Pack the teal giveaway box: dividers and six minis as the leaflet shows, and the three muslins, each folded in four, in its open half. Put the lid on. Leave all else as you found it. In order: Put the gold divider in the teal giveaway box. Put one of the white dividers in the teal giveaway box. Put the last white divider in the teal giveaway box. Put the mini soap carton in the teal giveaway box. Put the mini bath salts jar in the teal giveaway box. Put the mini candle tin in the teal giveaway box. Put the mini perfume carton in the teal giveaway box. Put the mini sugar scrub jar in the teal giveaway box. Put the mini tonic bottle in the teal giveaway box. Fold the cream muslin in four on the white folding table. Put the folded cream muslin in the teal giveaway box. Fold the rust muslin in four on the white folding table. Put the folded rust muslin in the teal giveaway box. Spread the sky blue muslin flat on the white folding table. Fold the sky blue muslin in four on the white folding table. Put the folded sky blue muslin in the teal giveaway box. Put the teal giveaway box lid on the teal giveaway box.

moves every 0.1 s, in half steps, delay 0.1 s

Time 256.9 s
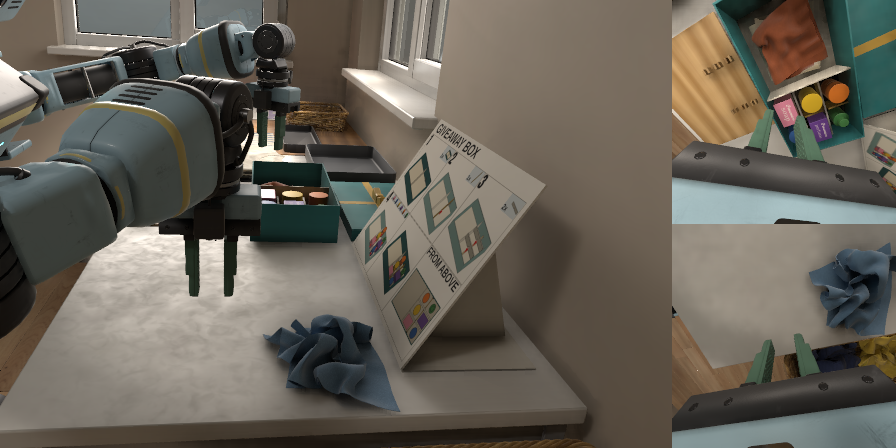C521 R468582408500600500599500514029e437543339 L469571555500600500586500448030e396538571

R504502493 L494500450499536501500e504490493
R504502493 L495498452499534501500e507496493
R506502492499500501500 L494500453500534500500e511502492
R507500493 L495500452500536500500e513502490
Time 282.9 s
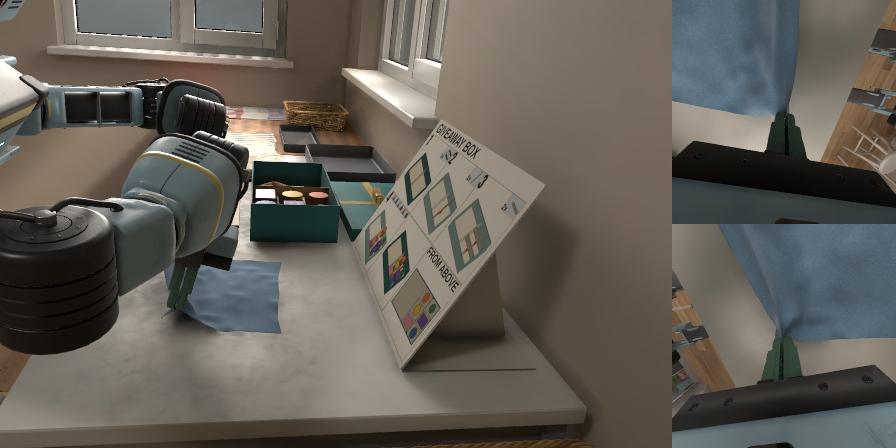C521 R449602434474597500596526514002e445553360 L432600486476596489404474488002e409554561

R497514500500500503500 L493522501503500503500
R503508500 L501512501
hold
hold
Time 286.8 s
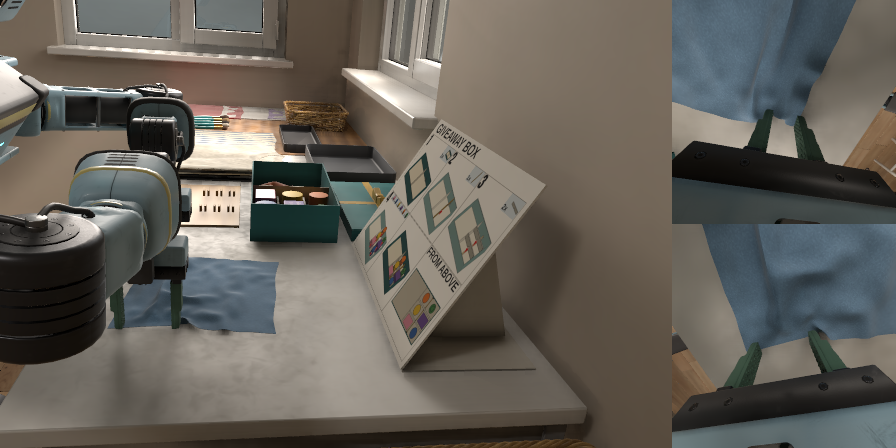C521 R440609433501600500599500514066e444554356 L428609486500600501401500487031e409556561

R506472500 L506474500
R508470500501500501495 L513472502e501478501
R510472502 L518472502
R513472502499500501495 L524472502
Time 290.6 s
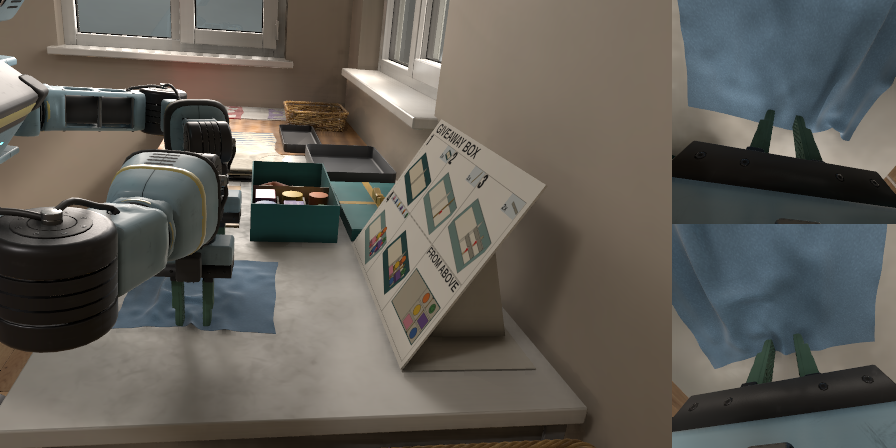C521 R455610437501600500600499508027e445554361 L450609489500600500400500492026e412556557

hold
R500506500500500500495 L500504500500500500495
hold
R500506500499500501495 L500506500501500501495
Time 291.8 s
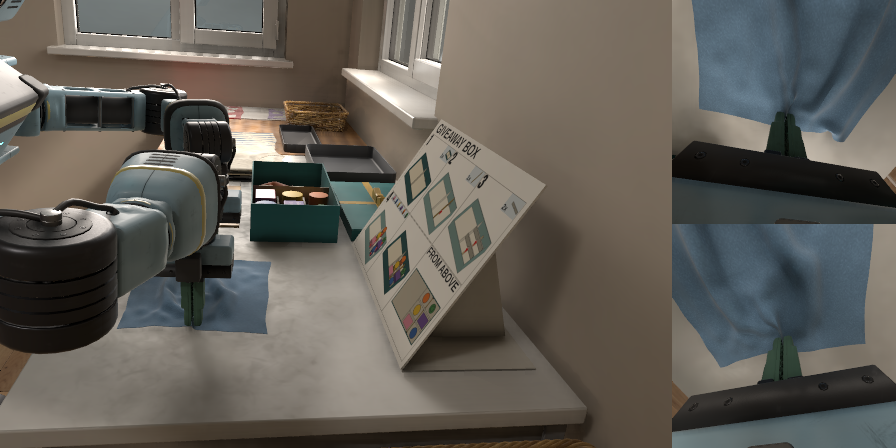C521 R455610437501600500600499508002e445554360 L450609489501600500400501492002e412556557

R499506499499500501504
hold
L500504500500500500504
hold
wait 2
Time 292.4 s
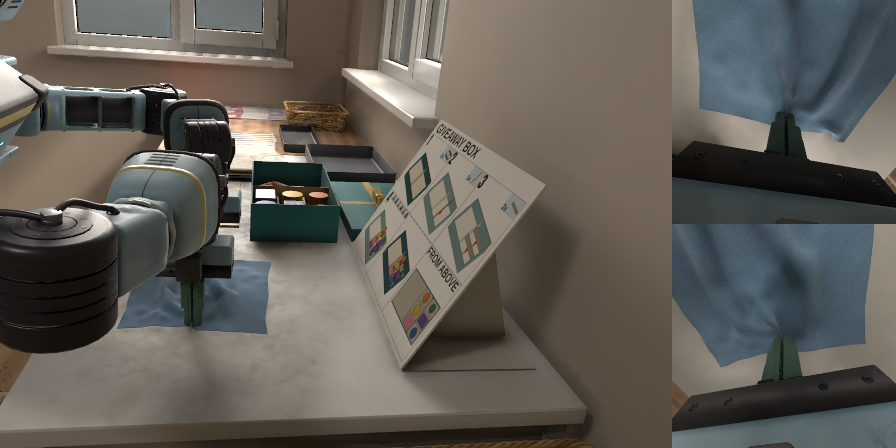C521 R455610437501600500600499508002e445554361 L450609489501600500400501492002e412556557

R501500499500500500500 L500498500
R501490499 L500488500500498503500
R503474500500498500500 L501472501500496503500
R503460500500494500500 L501458501500496500500
R504452501500494500500 L503452503500494500500
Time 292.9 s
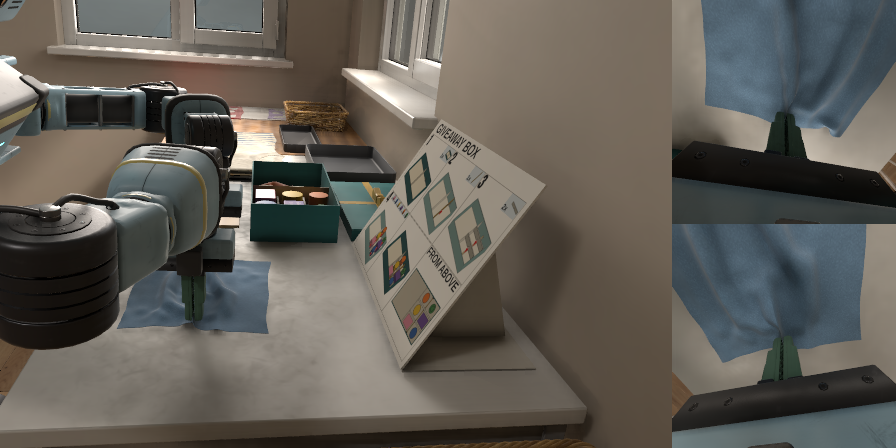C521 R456606436501600500600499509002e445553360 L450606489500600500400500490002e412554557

R506450500500496500500e500468503 L504450501e501470501
R508450500500496503500 L506452503499496501500e501470499
R513452502 L510452504e503472494
R516452502 L513452504
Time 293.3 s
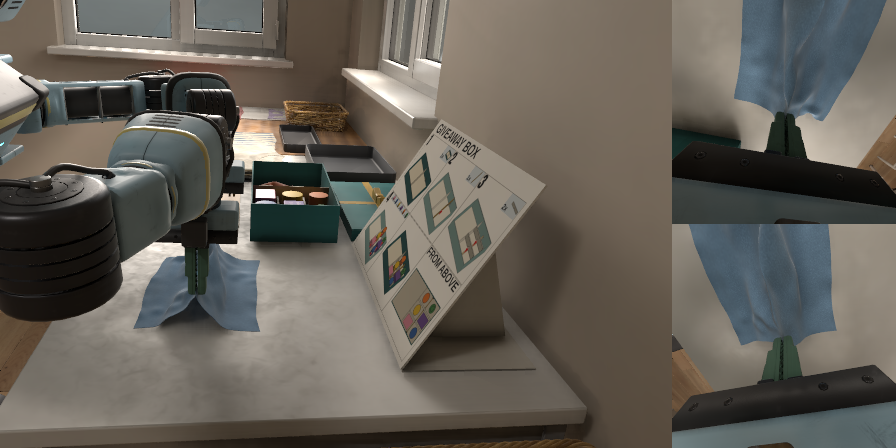C521 R457595437500600500599500513002e445547361 L451595490499600500401499487002e412549557

R517452503 L515452505
R518454502 L515452505
R521456502 L517454506
R525460503500500497500 L523460506501500499500
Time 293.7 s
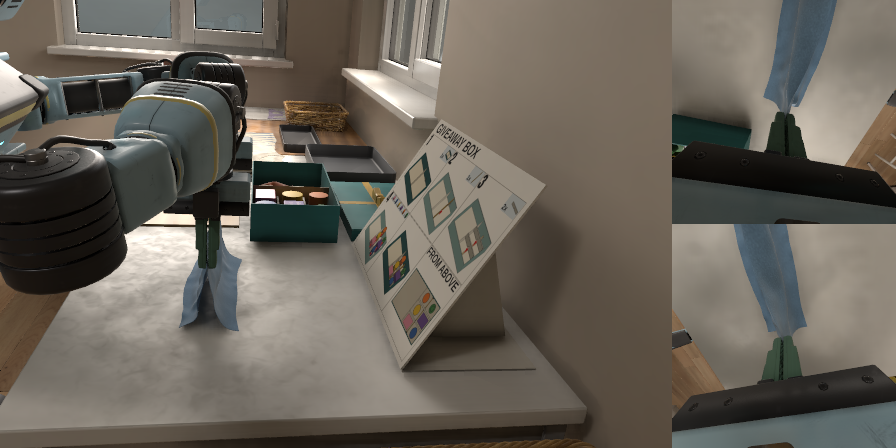C521 R461585437499600500599501513002e445542363 L454585491499600500401499487002e413544556

R530464505 L528466506
R538472505500500494500 L537470506501500496500
R544476505 L542476506502500493500
R542488506500500494500 L541488505502500493500
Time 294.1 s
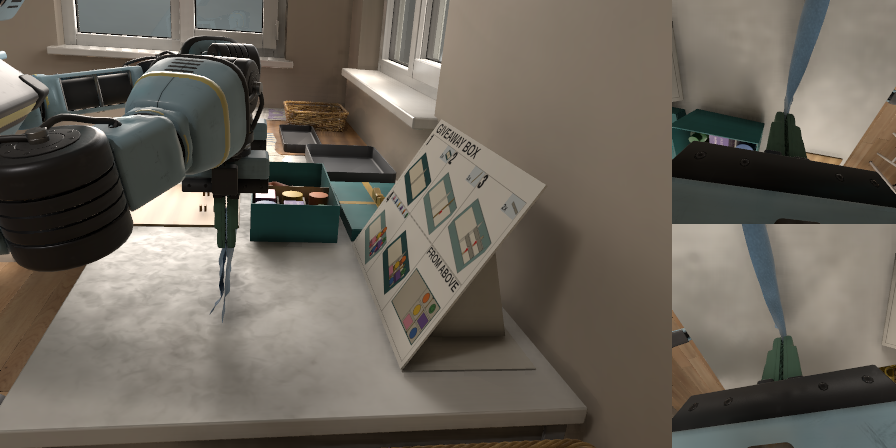C521 R468578438502600500599498513002e445538365 L461577492501600501401501487002e415540553

R538498505502500493500 L540498504500500494500
R531514503502500493500 L532512505500500494500
R523524503502500493500e499504499 L523524503502500493500e500504503
R508534503502500493500 L508534500502500493500
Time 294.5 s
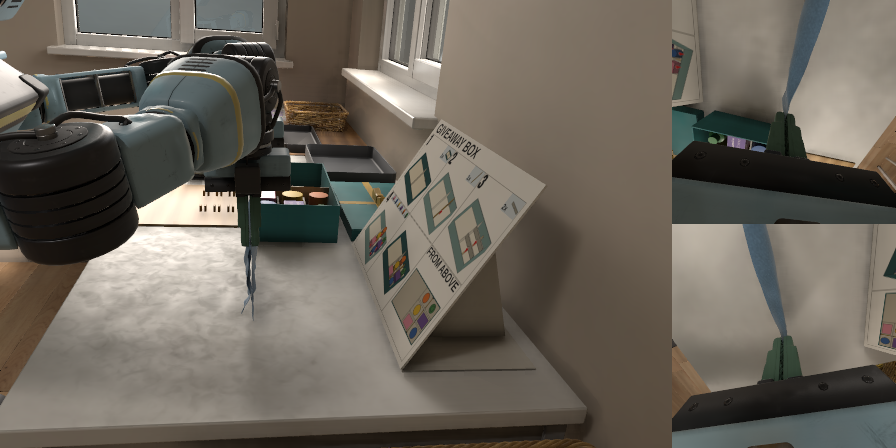C521 R476579439506600501599494513002e446538368 L468578493505600501401505487002e416540551

R496538499502500493500 L494538500500500492500
R482540495502500493500 L482540498500500492500
R473536495500500492500 L473538498502500493500
R466534496500500492500 L468536495502500493500
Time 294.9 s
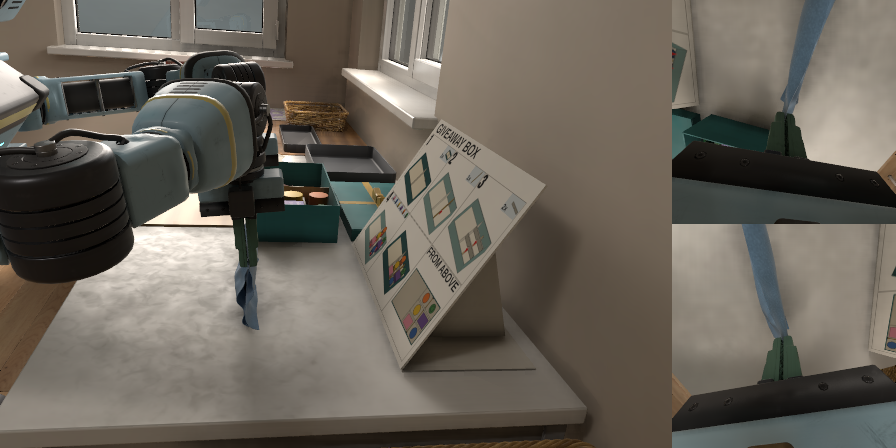C521 R474587439512599502598488513002e446541365 L466586493511599502402512487002e415543554

R463534496502500493500 L465534495499500493500
R463532496502500493500 L462532495499500493500
R462532495500500494500 L462532495502500493500
R463532494500500494500 L462530495502500493500
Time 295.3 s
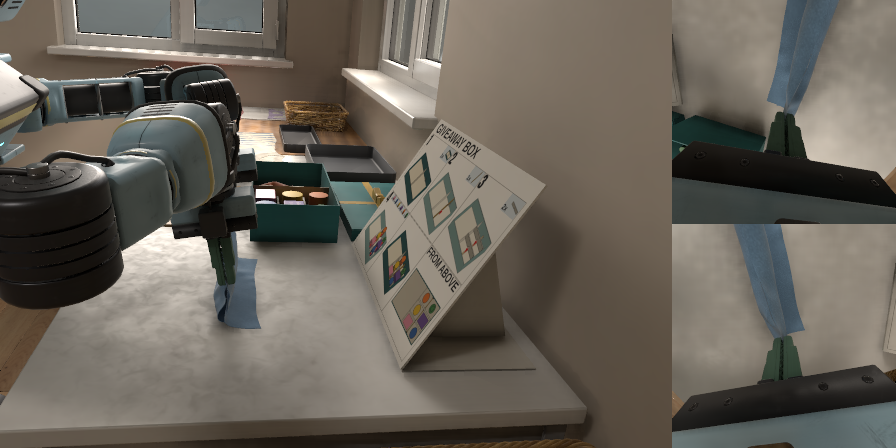C521 R466594438518598503598482513002e445544361 L459593492517599502402517487002e412547558

R463530494500500494500 L463530496500500494500
R463528496500500494500e497506491 L463528496500500494500e490508513
R466526496502500493500 L465526495501500496500e491504511
R468522495502500493500 L468522495501500496500
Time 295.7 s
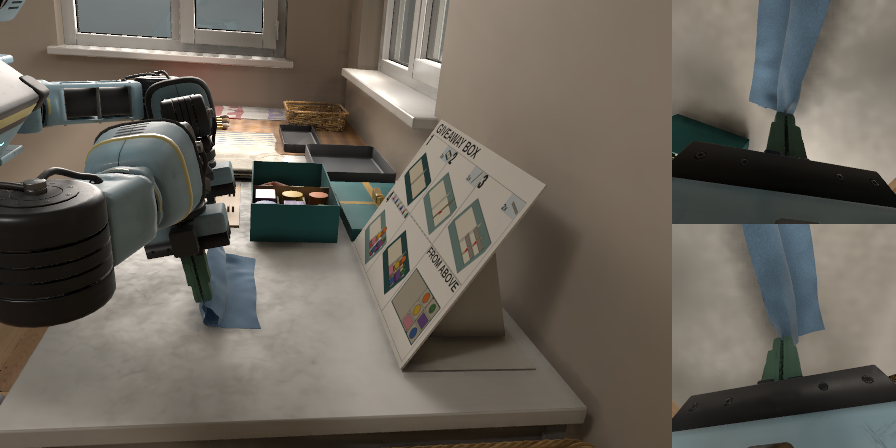C521 R458600437522597503597478513002e445547359 L451600491522598503403522487002e409550561

R468522495500500494500 L469522497502500493500
R469520497500500494500 L469520497502500493500
R470518498500500494500 L469518497500500494500
R469518497500500494500 L469518497500500494500
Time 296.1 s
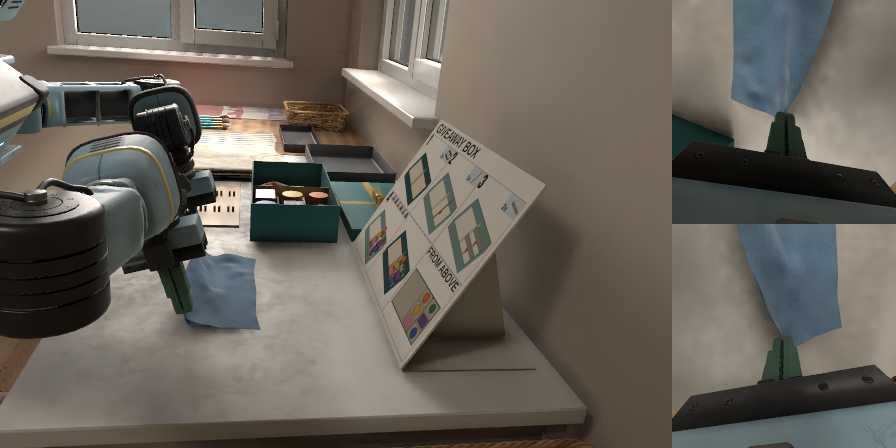C521 R452604436526596504596473513002e444549358 L445604490526597504404526487002e408552562

R468516495 L469518497
R469514497500500497500 L470516495500500497500
R472514497500500497500 L472512497500500497500
R477510497500500497500 L479510498
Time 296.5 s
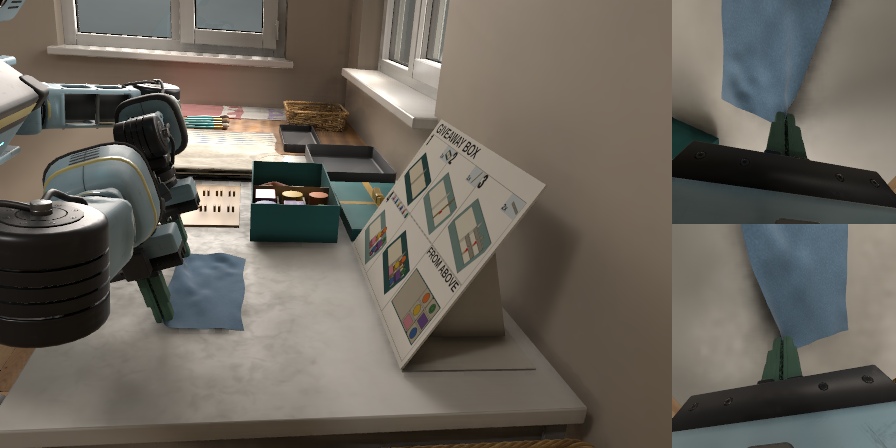C521 R445608435530595504595470513002e444551358 L438607489529596504405529487002e407554563

R486506497 L484508498501500499500
hold
R497502500
hold
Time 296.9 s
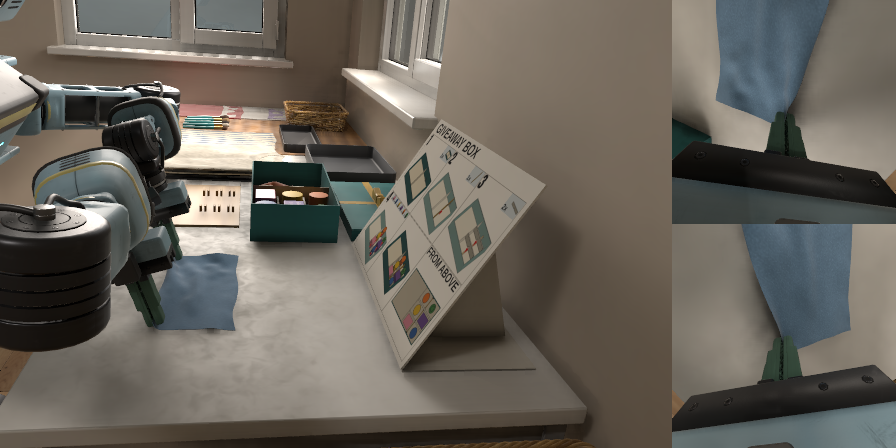C521 R443609435531595504594469512002e445552358 L435609489530595504406530487002e407556563

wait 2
R500500500500500500522 L500498500500500500522
R500498500 L500496500
R497496500 L499494499
R493498498 L496494499
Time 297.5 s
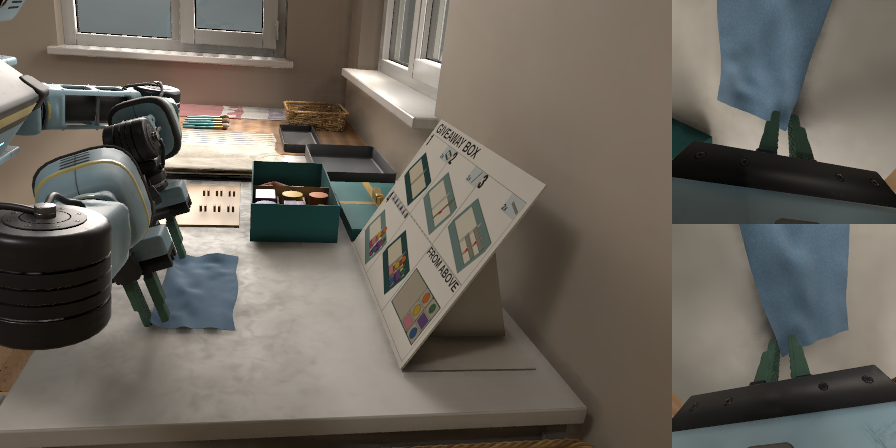C521 R443608435531595504594468512021e445552358 L435608489530595504406531487020e407555563

hold
R500498500
hold
hold
R500494500 L499496501
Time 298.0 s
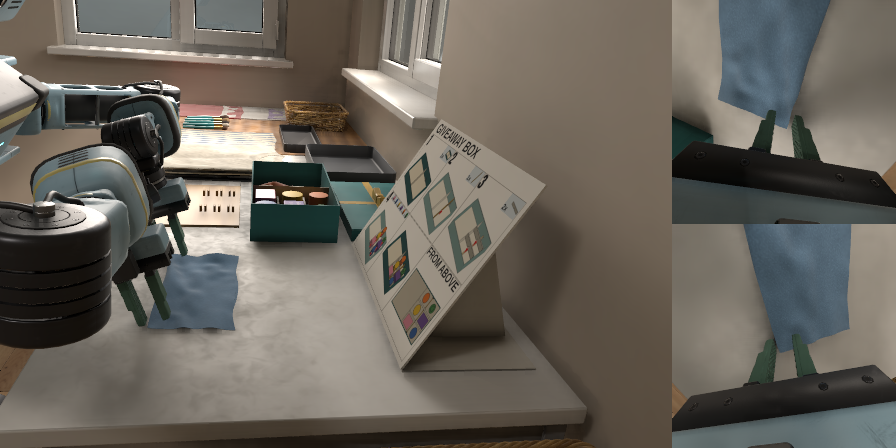C521 R442608435531595504594469513024e445552358 L435607489530595504406530488024e407555563

R499490499500500503503 L499490501500500503503
R497480497500500506500 L499482501498500507500
R499472496500500508500 L497474500498500510500
R499468496498500510500 L497470500498500510500
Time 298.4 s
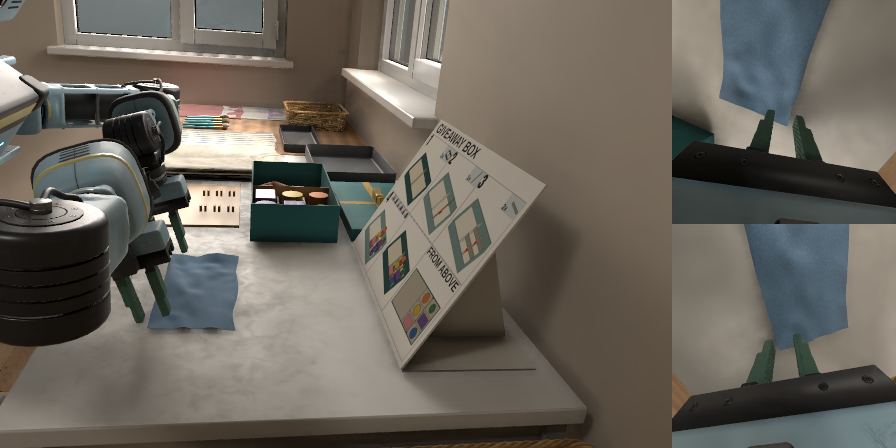C521 R442606434529596504595471513027e445550358 L434605489528596504405528487027e407554563

R497468494497500511500e499478490 L499470499498498510500
R497468489498500510500e496478487 L501472499497490508500
R500466486498500510500e493480481 L504472496497480508503e509480495
R500468480498500510500e492484480 L507474493496472510500e512482486
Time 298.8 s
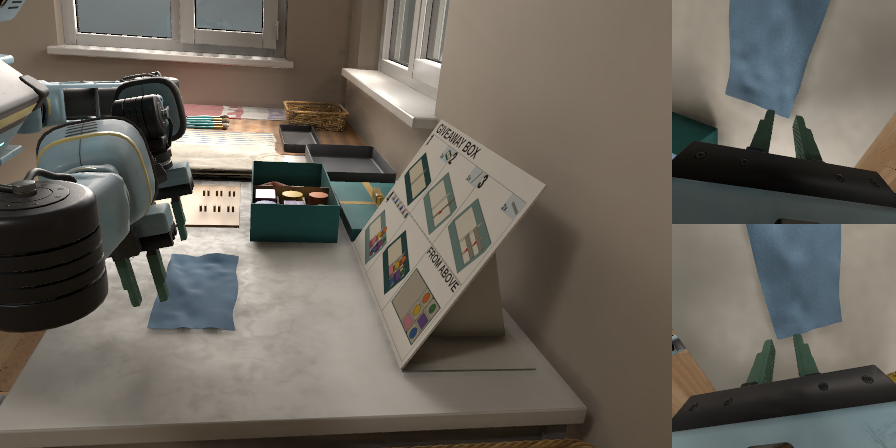C521 R441599433522598503597478513027e444546356 L434599489521598503404521484027e407550563

R502468479498500510503e489484477 L511476492494468508500e512484489
R503470477498500510500 L511480492494466508500
R503468477500500508500 L512478489494466508503
R502468476500500508500 L513478488494466508500
